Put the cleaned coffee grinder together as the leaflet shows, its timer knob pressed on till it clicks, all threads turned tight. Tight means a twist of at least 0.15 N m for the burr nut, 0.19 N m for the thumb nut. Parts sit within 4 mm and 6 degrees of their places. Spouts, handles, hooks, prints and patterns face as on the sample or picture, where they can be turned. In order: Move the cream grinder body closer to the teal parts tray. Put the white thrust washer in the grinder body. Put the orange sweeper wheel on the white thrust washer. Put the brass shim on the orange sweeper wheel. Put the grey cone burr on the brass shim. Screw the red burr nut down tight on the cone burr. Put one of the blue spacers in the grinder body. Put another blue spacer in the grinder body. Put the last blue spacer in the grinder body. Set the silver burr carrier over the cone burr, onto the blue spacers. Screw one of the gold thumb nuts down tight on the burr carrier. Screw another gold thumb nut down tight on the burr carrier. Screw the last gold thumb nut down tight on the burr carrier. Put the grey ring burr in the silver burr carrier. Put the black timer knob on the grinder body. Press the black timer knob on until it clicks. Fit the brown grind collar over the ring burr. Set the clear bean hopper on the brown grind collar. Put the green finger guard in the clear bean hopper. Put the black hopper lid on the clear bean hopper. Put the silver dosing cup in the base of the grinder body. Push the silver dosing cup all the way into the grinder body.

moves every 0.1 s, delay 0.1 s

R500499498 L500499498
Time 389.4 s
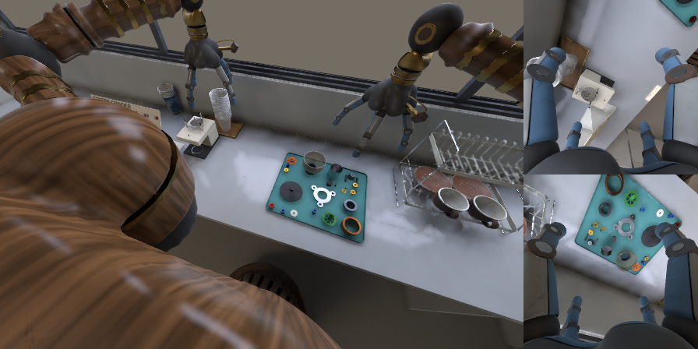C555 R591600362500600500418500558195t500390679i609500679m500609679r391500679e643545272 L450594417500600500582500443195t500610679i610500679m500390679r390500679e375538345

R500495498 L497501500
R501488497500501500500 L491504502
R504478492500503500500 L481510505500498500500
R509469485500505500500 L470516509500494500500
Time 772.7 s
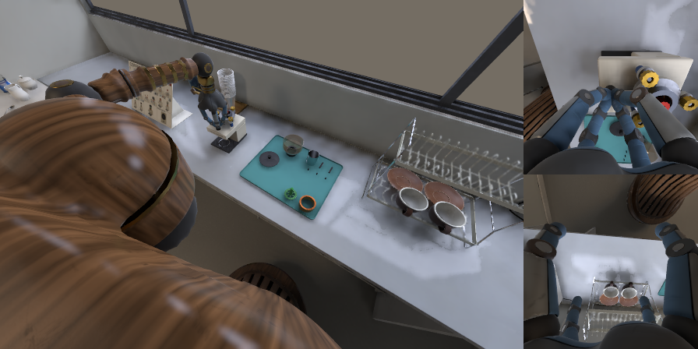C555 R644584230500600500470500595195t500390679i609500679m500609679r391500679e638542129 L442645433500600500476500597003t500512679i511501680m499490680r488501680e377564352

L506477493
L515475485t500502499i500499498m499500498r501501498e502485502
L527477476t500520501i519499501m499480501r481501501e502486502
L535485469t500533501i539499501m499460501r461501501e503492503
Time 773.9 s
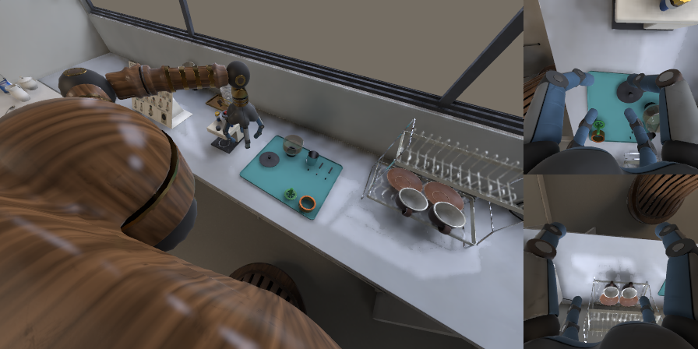C555 R644584230500600500470500595195t500390679i609500679m500609679r391500679e638542130 L484641396500600500475500597086t500553679i553500679m500447679r447501679e387561361

L539509465m500501500r501499500
L539510465i499500500
L538510465499499500500e533508521
L538510465
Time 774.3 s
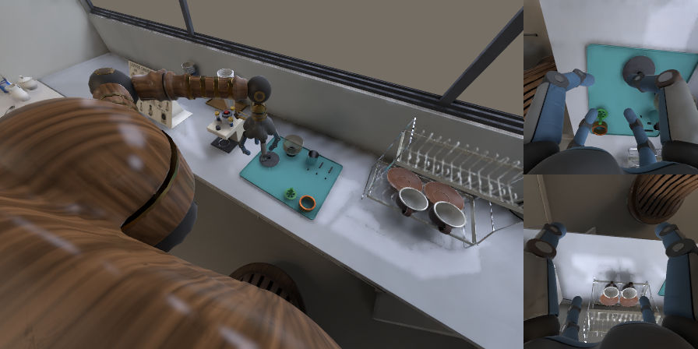C555 R644584230500600500470500595195t500390679i609500679m500609679r391500679e637542130 L502645381500600500474500597085t500552679i552500679m500448679r448500679e399565369

L539510465
L539510465500500499500
L538510466e543512517
L538510465e547511516
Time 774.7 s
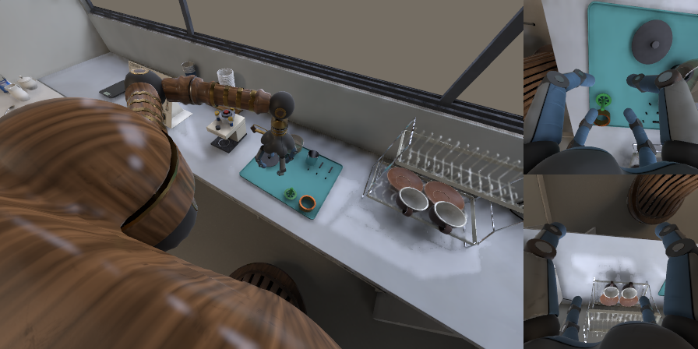C555 R644584229500600500470500595195t500390679i609500679m500609679r391500679e637542129 L519651366500600500474500597085t500552679i552500679m500448679r448500679e417570378

L538510465e548513514
L538511465e549513512
L538511466
L537514466
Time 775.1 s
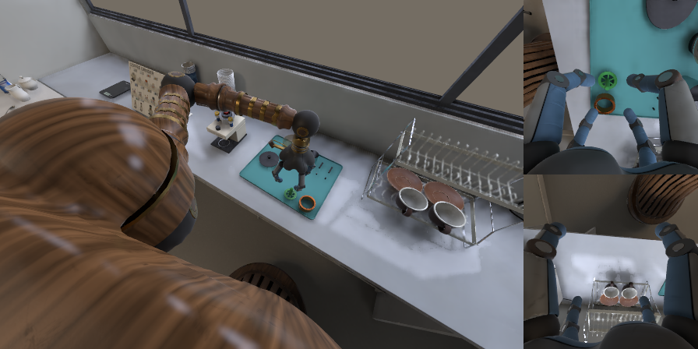C555 R643584229500600500470500595195t500390679i609500679m500609679r391500679e637542129 L537656350499600500474500597085t500552679i552500679m500448679r448500679e439576383

L536517467500499499500
L531521471
L523524479e532516498
L513521487
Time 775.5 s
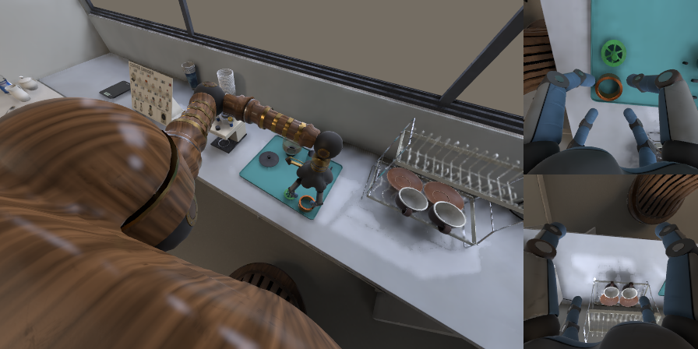C555 R643584229500600500470500595195t500390679i609500679m500609679r391500679e637542130 L551665338499600500473500596085t500552679i552500679m500448679r448500679e458584384

L504514495
L499507499
L498502500
hold
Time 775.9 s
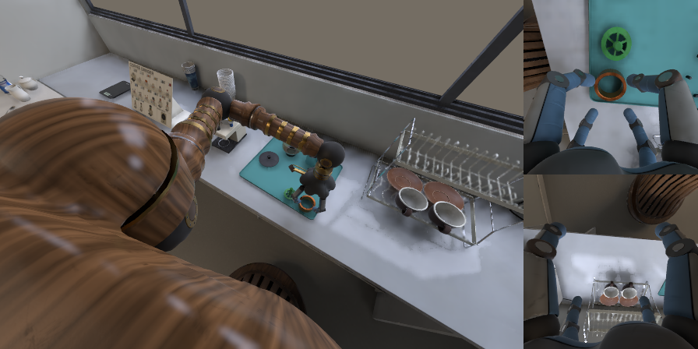C555 R643584229500600500470500595195t500390679i609500679m500609679r391500679e637542129 L553669337500600500473500596085t500552679i552500679m500448679r448500679e460586383

hold
hold
hold
L498500500
L497500501
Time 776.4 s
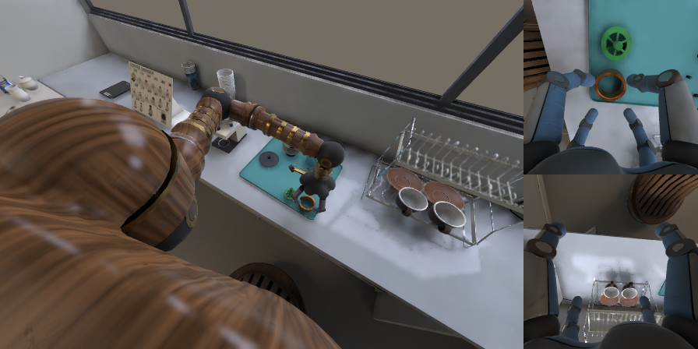C555 R643584229500600500470500595195t500390679i609500679m500609679r391500679e637542130 L553669337500600500473500596085t500552679i552500679m500448679r448500679e460586383

hold
hold
L499500499
L499505499
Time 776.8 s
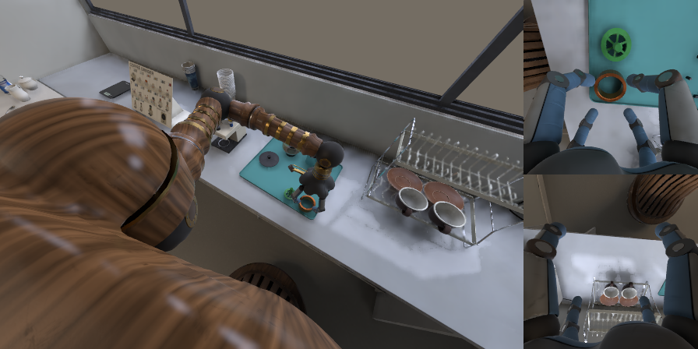C555 R643584229500600500470500595195t500390679i609500679m500609679r391500679e637542129 L552669337500600500473500596085t500552679i552500679m500448679r448500679e460586383

L498510500
L498515500
L498518500
L498516500
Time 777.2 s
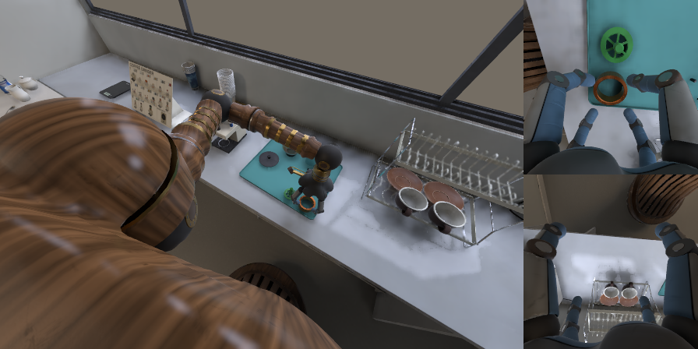C555 R643584229500600500470500595195t500390679i609500679m500609679r391500679e637542130 L552675337500600500473500596085t500552679i552500679m500448679r448500679e459590382

L498511500
L499507499
L499506499
hold
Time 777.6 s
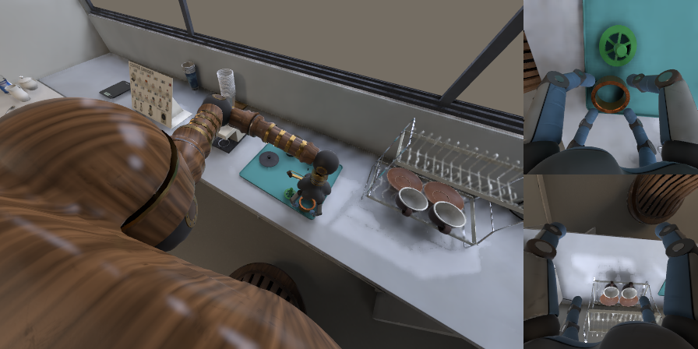C555 R643584229500600500470500595195t500390679i609500679m500609679r391500679e637542129 L552680337500600500473500596085t500552679i552500679m500448679r448500679e459593381

hold
Lt500498500i497500500m500503500r503500500
Lt500496500i494500500m500505500r505500500
Lt500496500m500505500
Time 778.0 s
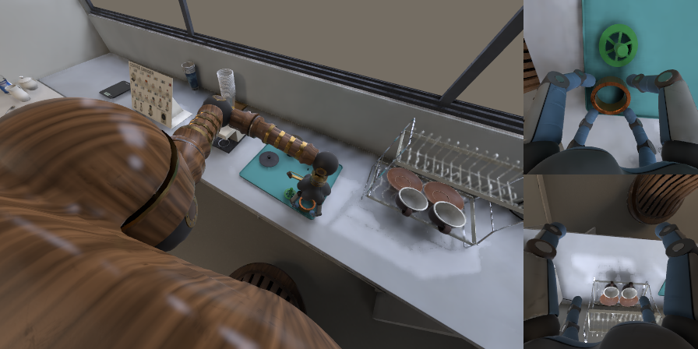C555 R643584229500600500470500595195t500390679i609500679m500609679r391500679e637542129 L552680337500600500473500596080t500550679i549500679m500450679r450500679e459593381

Lt500496500i494500500m500505500r505500500
Lt500496500i494500500m500505500r505500500
Lt500496500i499500500m500501500r501500500
Lt500496500
Lt500496498i490500496m500510497r509500497
Lt500490496i481500493m500519493r518500494
Lt500486494i475500490m500526490r525500491
Lm500523491r524499491
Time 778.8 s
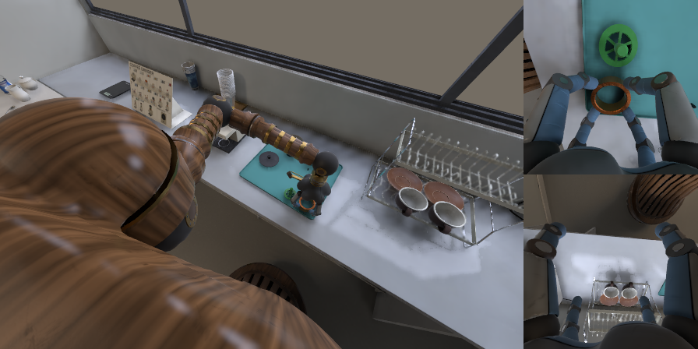C555 R643584229500600500470500595195t500390679i609500679m500609679r391500679e637542129 L552681337500600500473500596069t500544678i544500678m500456678r455501679e459593381

Li476499491
hold
L499496500
L499493500
L498489500
L498487500
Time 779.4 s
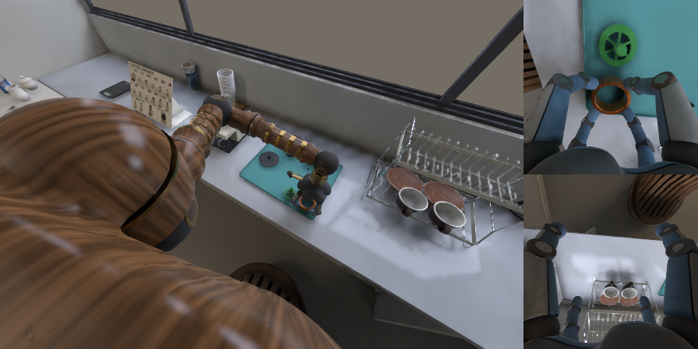C555 R643584229500600500470500595195t500390679i609500679m500609679r391500679e637542129 L552679337500600500473500596069t500544678i544500679m500455678r455500678e459591382

L499485500
L499486499
L499492500
L499497500
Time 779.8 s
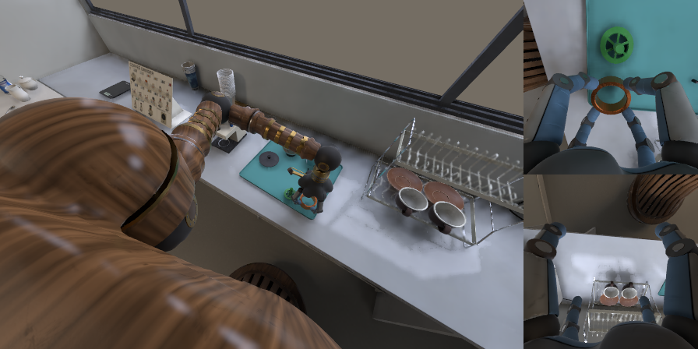C555 R643584229500600500470500595195t500390679i609500679m500609679r391500679e637542129 L552673337500600500473500596069t500544678i543500679m500455678r455500678e459589382

hold
hold
L498492500e501493502
L496483503
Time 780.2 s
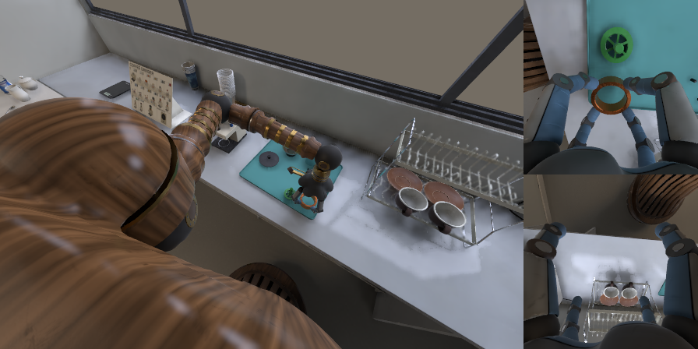C555 R643584229500600500470500595195t500390679i609500679m500609679r391500679e637542129 L552672337500600500473500596069t500544678i543500679m500455678r455500678e459588383

L489475511
L481470520
L473474529
L467481536e458481499
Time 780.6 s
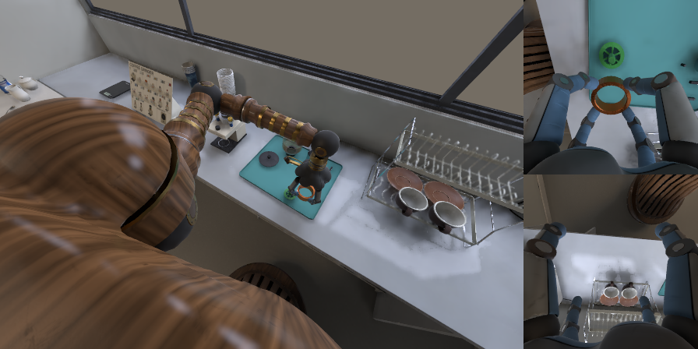C555 R643584229500600500470500595195t500390679i609500679m500609679r391500679e637542130 L545660346500600500473500596069t500544678i543500679m500455678r455500678e448580384

L464484538e455483496
L464485539e455483494
L465487538
L465486539
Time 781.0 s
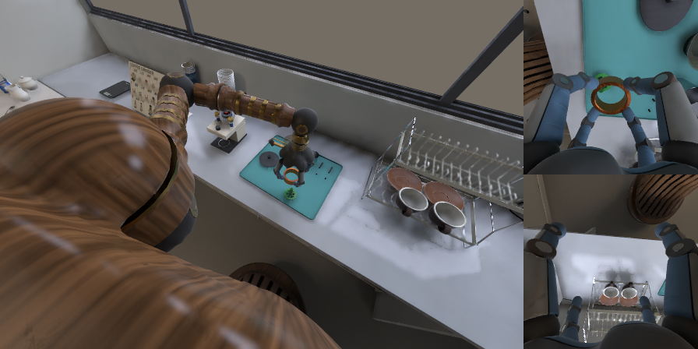C555 R643584229500600500470500595195t500390679i609500679m500609679r391500679e637542129 L530654363501600500473500596069t500544678i543500679m500455678r455500678e427573381

L465486539
L465486539500500501500e467486489
L465486539e468486488
L465486538t500486495i477498491e469488487
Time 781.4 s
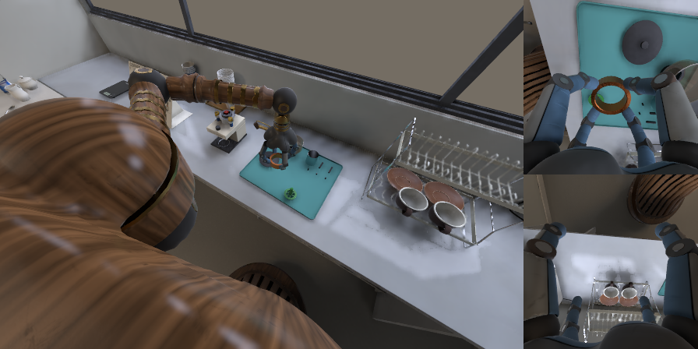C555 R644584229500600500470500595195t500390679i609500679m500609679r391500679e637542129 L514648380500600499473501596069t500544678i543500679m500455678r455500678e411568375

L464486538e472489487
L464486538e477490488
L465485539e480488489
L465485539e483490490
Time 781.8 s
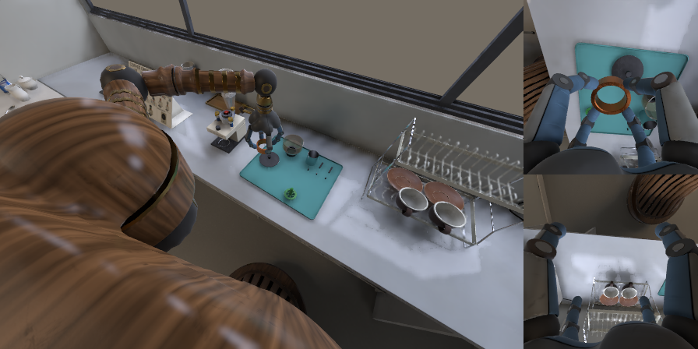C555 R644584229500600500470500595195t500390679i609500679m500609679r391500679e637542129 L499642398500600499473501596069t500544678i543500678m500455678r455500678e399562369

L465486538e484493490
L466486538e488492492
L465486539e490492493
L465486538e492492494
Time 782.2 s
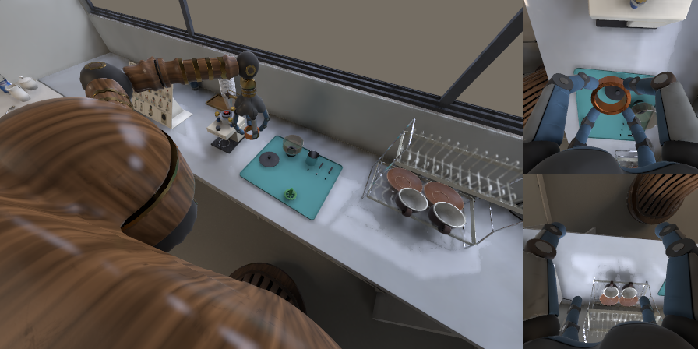C555 R644584229500600500470500595195t500390679i609500679m500609679r391500679e637542129 L484636415500600499474501596069t500544678i543500678m500455678r455500678e393559365

L465485538e495492496
L466484538e496494497
L466485538e499495499
L465487538e502495501
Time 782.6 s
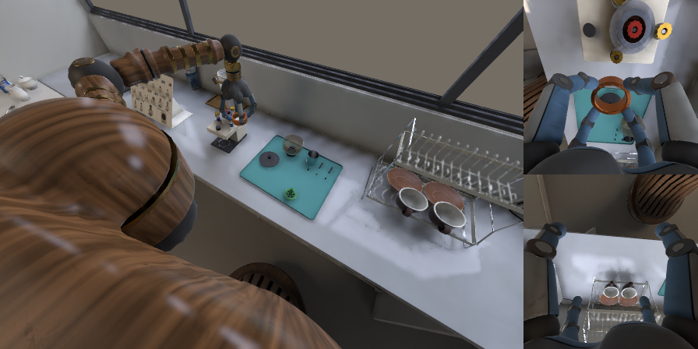C555 R644584229500600500470500595195t500390679i609500679m500609679r391500679e638542129 L468630433500600499473501596069t500544678i543500678m500455678r455500678e391557364

L465489538e505495503
L467491537e506498504
L474504528e506504504
L483516519e505509503
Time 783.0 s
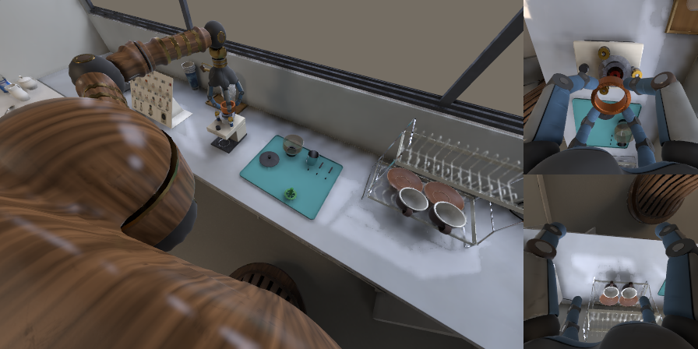C555 R644583229500600500470500595195t500390679i609500679m500609679r391500679e637542129 L454628449500600499473501596069t500544678i543500678m500455678r455500678e393556365

L492517509e504510503
L498510502
L499505498
hold
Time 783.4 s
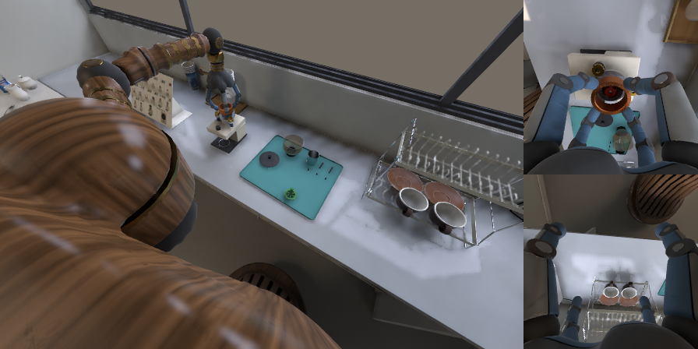C555 R644584229500600500470500595195t500390679i609500679m500609679r391500679e637542129 L452634451500600499473501596069t500544678i543500678m500455678r455500678e393559365

hold
hold
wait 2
L501498498
hold
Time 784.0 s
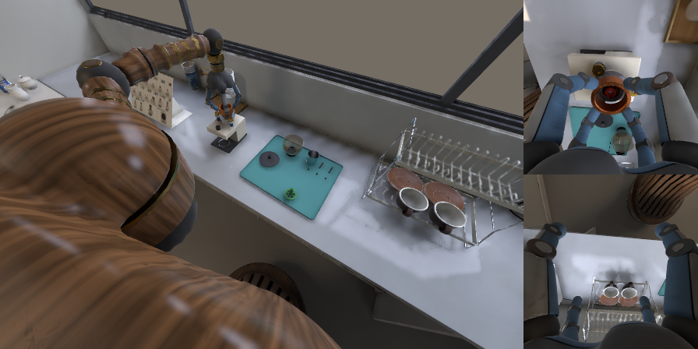C555 R644584229500600500470500595195t500390679i609500679m500609679r391500679e637542129 L452633451500600500473500596069t500544678i543500678m500455678r455500678e393559365

hold
L500499498
hold
L500499499
L500499499
L500501499
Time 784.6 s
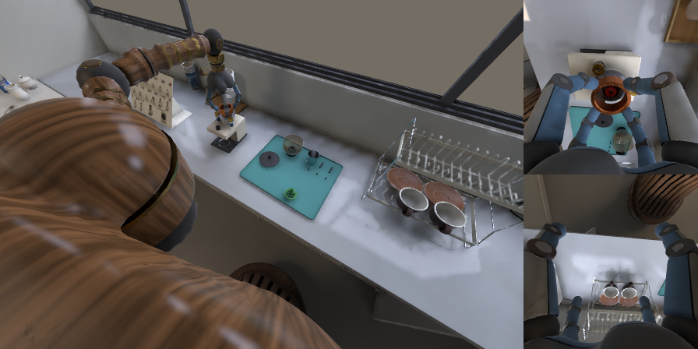C555 R644584229500600500470500595195t500390679i609500679m500609679r391500679e637542129 L452633451500600500473500596069t500544678i543500678m500455678r455500678e393559365

L500503499
L500504498
L499504498
L499503499
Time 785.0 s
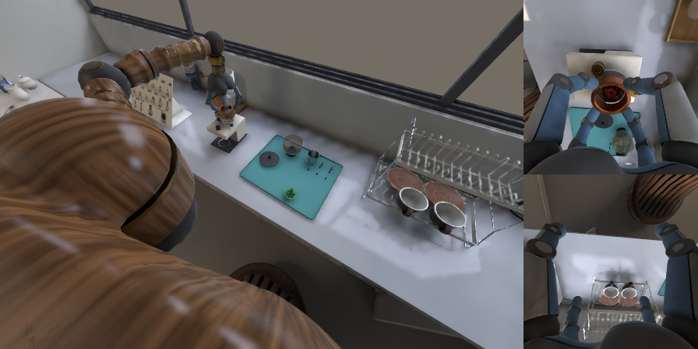C555 R644584229500600500470500595195t500390679i609500679m500609679r391500679e637542129 L452636451500600500473500596069t500544678i544500678m500455678r455500678e393560365

L500503499
L500503499
L500504499
L500504499
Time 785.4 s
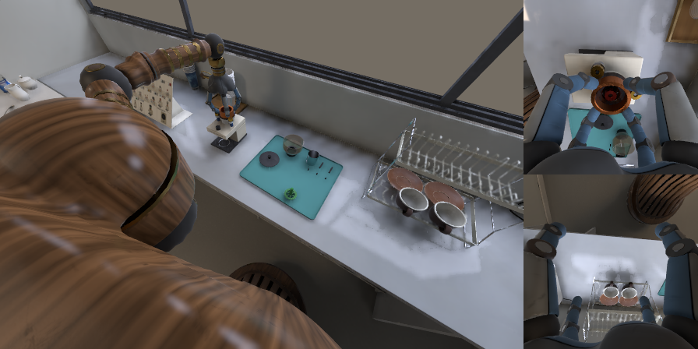C555 R644584229500600500470500595195t500390679i609500679m500609679r391500679e637542129 L452638451500600500473500596069t500544678i543500678m500455678r455500678e393562365

L500503498i477497492
L499503498
L500498499
L500498499
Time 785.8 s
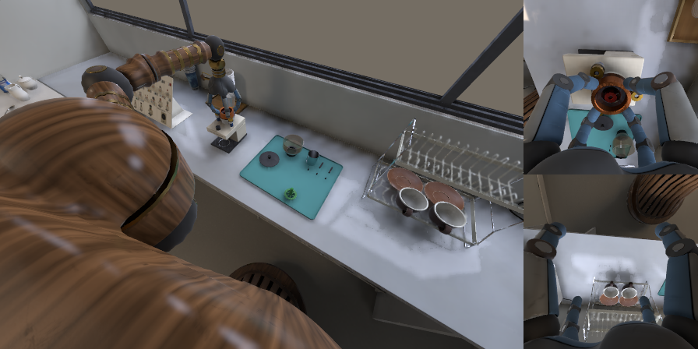C555 R644584229500600500470500595195t500390679i609500679m500609679r391500679e637542129 L452639451500600499473501596069t500544678i543500679m499456678r455501678e393562366

hold
hold
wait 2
L499499498t500490497i484499495m500516495r517498494
Lt500497499i495500499m500505499r505500499
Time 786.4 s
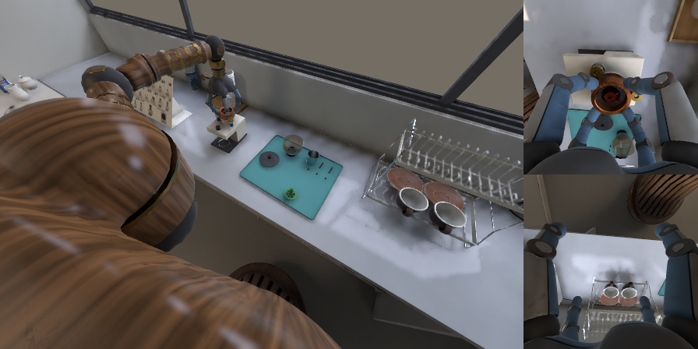C555 R644584229500600500470500595195t500390679i609500679m500609679r391500679e637542129 L452639451500600500473500596069t500544678i543500679m499456678r455501679e393562365

Lt500501500i501500500m500499500r499500500
Lt500501500i501500500m500499500r499500500
Lt500501500i502500500m500498500r499500500
Lt500501500
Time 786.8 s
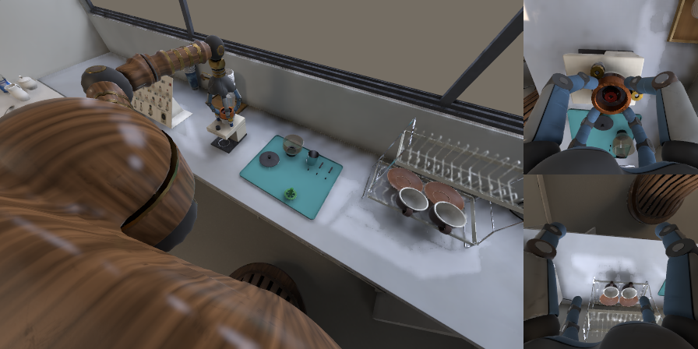C555 R644584229500600500470500595195t500390679i609500679m500609679r391500679e637542129 L452639451500600499473500596073t500546678i544500679m499454679r452501679e393562365

L499498499i502500500
L500494499r500500499
L501488498
L505481497t500499500
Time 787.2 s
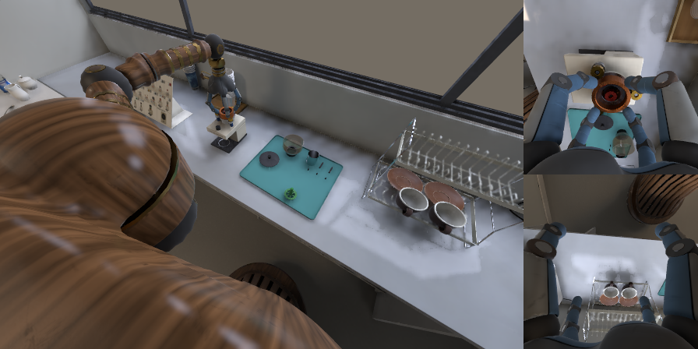C555 R644584229500600500470500595195t500390679i609500679m500609679r391500679e638542129 L453636451500600500473500596075t500547678i546500679m499453679r452501678e393561365

L511477495t500503500i505500500m501497500r497499500
L525477490t500509500i510500500m501491500r491499501e510487507
L538481485t500514500i515500500m501486500r486499500e513489508
L545491482t500517500i517500500m500483500r483500500e516495510
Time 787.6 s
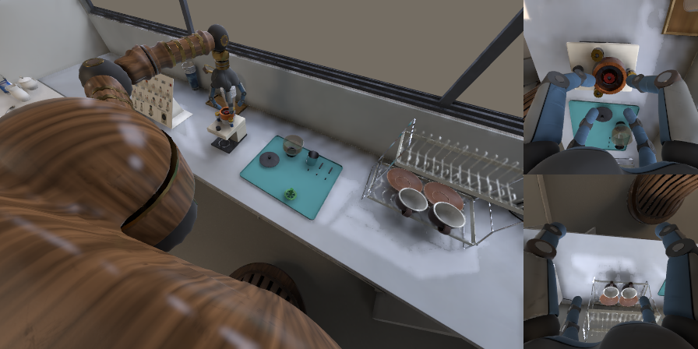C555 R644585229500600500470500595195t500390679i609500679m500609679r391500679e638542129 L463628447500600500473500596092t500556679i556500679m500445679r444500679e396557367

L548501481t500515500i516500500m500484500r485500500e520500512
L548505482e522501513
L547511481i505500500r495500500e524507514
L547510482e524508513
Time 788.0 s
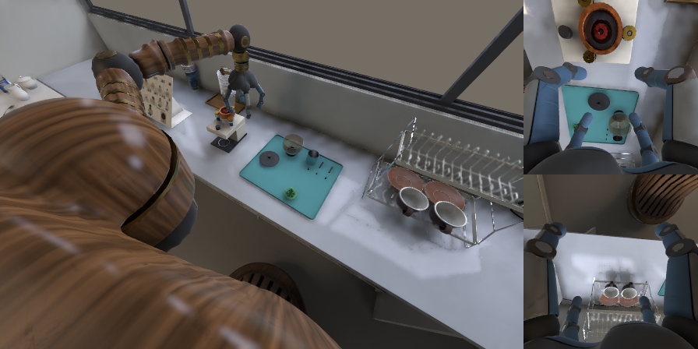C555 R644584229500600500470500595195t500390679i609500679m500609679r391500679e637542129 L484629439499600500473500596121t500571679i571500679m500430679r430500679e404557372

L547512482e526510513
L546512482e528509513
L546512482e528508512
L547512482e531507512
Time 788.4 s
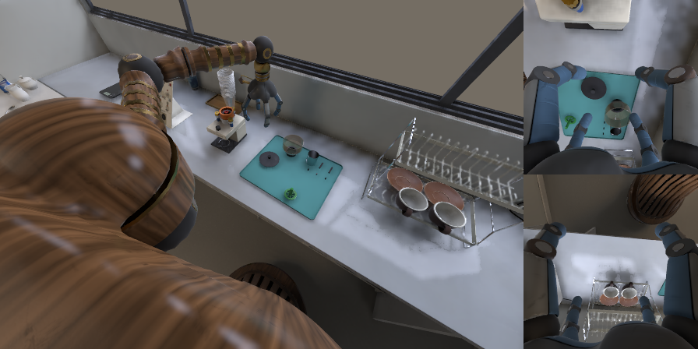C555 R643584229500600500470500595195t500390679i609500679m500609679r391500679e637542129 L505635432499600500473500596122t500571679i571500679m500429679r429500679e416561378

L547512482e534506512
L546513482e533508510
Re503501503 L545514482e535510509
L544518482e536513508
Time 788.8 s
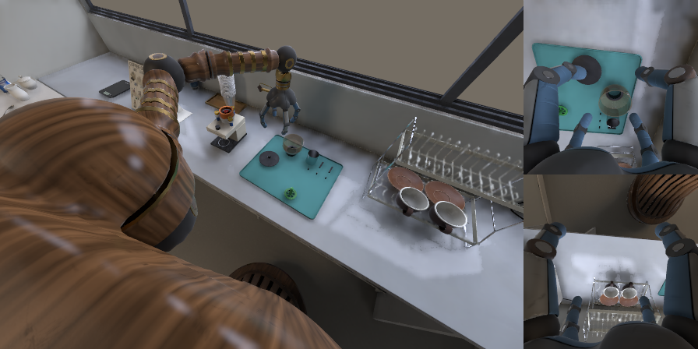C555 R643583229500600500470500595195t500390679i609500679m500609679r391500679e637542129 L526641424499600500473500596122t500571679i571500679m500429679r429500679e431563383

L541521484e534513506
L531524487
L520523491
L509517496
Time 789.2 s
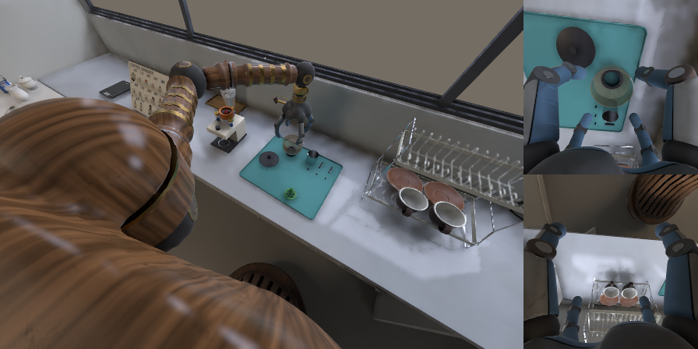C555 R643584229500600500470500595195t500390679i609500679m500609679r391500679e637542129 L541652418499600499473500596122t500571679i571500679m500429679r429500679e443569384

L502510498
L499504499
hold
L499499500
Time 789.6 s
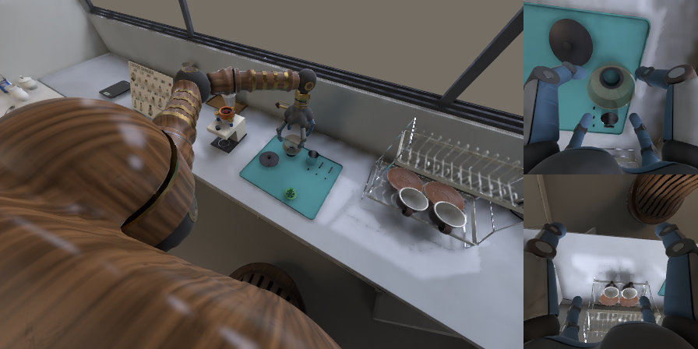C555 R643584229500600500470500595195t500390679i609500679m500609679r391500679e637542129 L542655418500600500473500596122t500571679i571500679m500429679r429500679e444571384

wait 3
L498499500
hold
L498499500
hold
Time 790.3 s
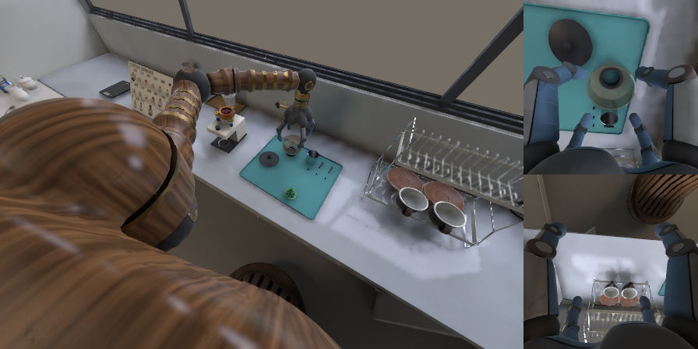C555 R643584229500600500470500595195t500390679i609500679m500609679r391500679e637542129 L542655418500600500473500596122t500571679i571500679m500429679r429500679e444571384

hold
L499500500
L499505500
L499510499
L499516499
L499520500e503508499
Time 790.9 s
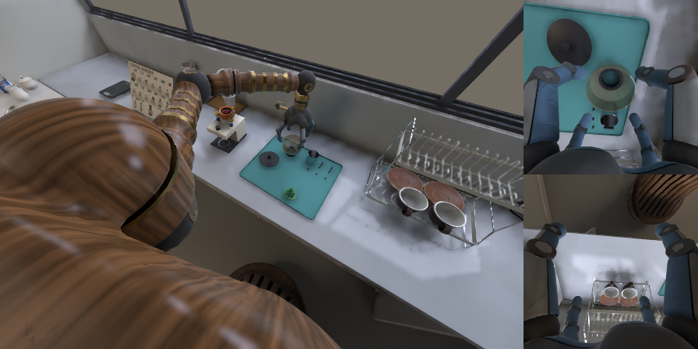C555 R643584229500600500470500595195t500390679i609500679m500609679r391500679e637542129 L542658418500600500473500596122t500571679i571500679m500429679r429500679e444574384

L499517500
L499510500
L499507499
L499506499
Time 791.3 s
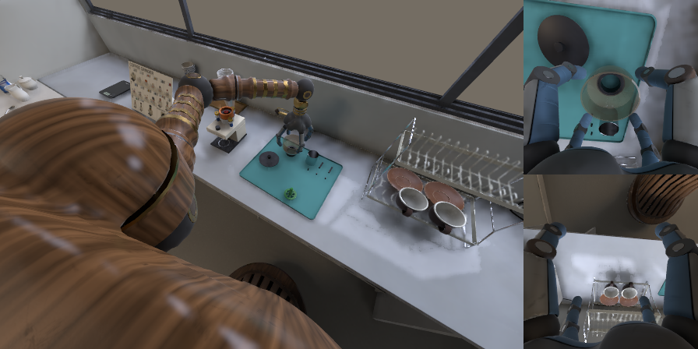C555 R643584229500600500470500595195t500390679i609500679m500609679r391500679e637542129 L542665418500600500473500596122t500571679i571500679m500429679r429500679e445576384

hold
hold
Lt500497500i497500500m500503500r503500500
Lt500495500i495500500m500505500r505500500
Lt500495500i495500500m500505500r505500500
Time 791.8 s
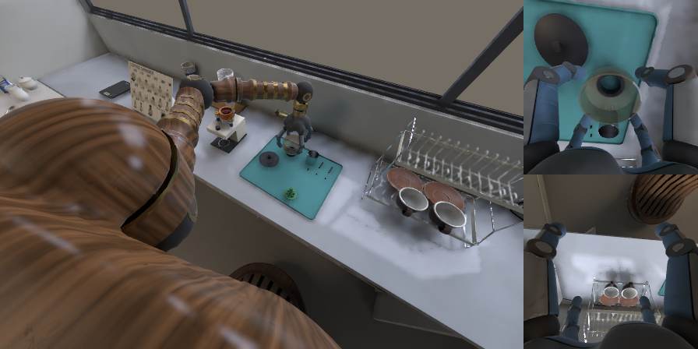C555 R643584229500600500470500595195t500390679i609500679m500609679r391500679e637542129 L542666418500600500473500596119t500569679i569500679m500430679r430500679e445577384

Lt500495500i495500500m500505500r505500500
Lt500495500i495500500m500505500r505500500
Lt500495500i495500500m500505500r505500500
Lt500500501i499500500m500501500r501500500
Lt500496499i493500499m500508499r507500499
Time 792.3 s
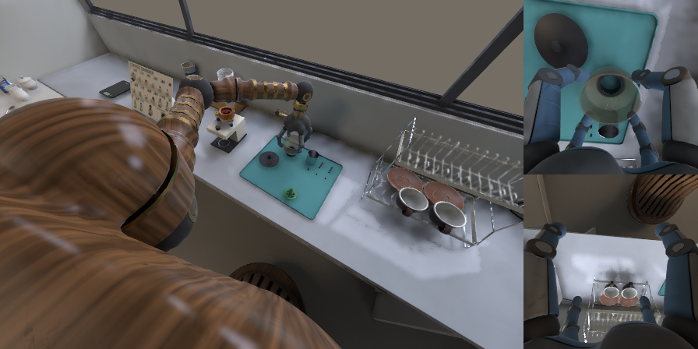C555 R643584229500600500470500595195t500390679i609500679m500609679r391500679e637542129 L542666418500600500473500596107t500563679i563500679m500436679r437500679e445577384

Lt500490498i485500497m500515497r514500497
L498500500t500486497i480500496m500520496r519500496
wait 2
L499499499
L499497499
L499493499
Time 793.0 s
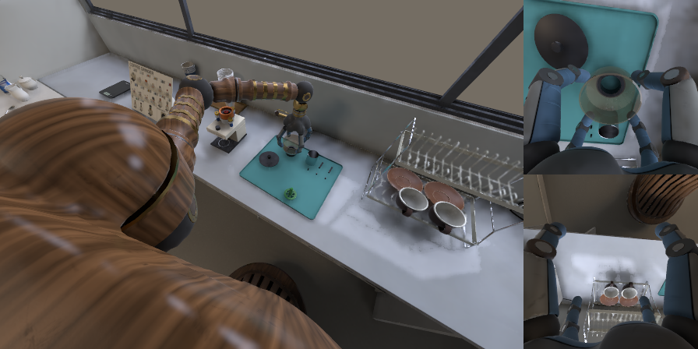C555 R643584229500600500470500595195t500390679i609500679m500609679r391500679e637542129 L542666418500600500473500596106t500562679i563500679m500437679r437500678e445577384

L499489500
L499486500
L499485499
L499486499
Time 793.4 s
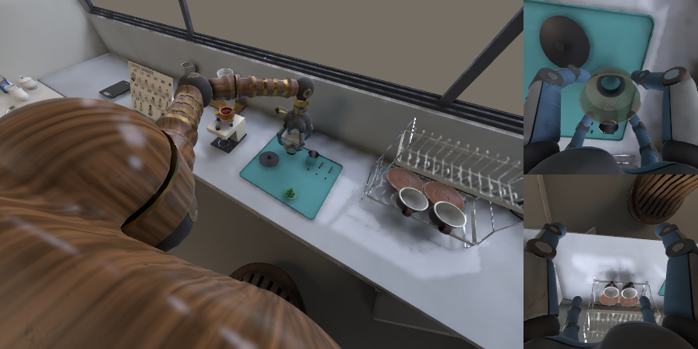C555 R643584229500600500470500595195t500390679i609500679m500609679r391500679e637542129 L542661418500600500473500596106t500562679i563500679m500437679r437500678e444575384

L498492500
L499497500
L499499500
hold
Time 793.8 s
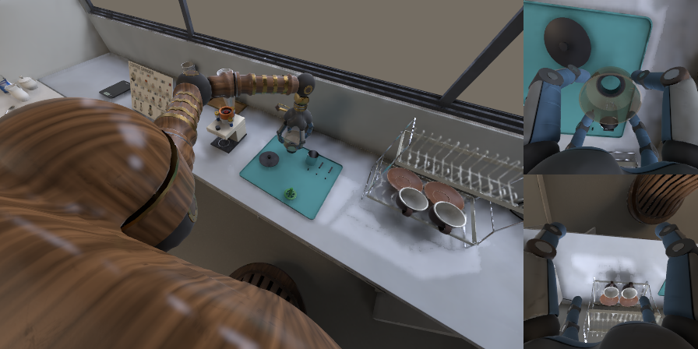C555 R643584229500600500470500595195t500390679i609500679m500609679r391500679e637542129 L542659418500600500473500596106t500562679i563500679m500437679r437500678e444574384

L499498499
L498492499
L496484500e500491501
L491472503e495483501
L484463505e489481500
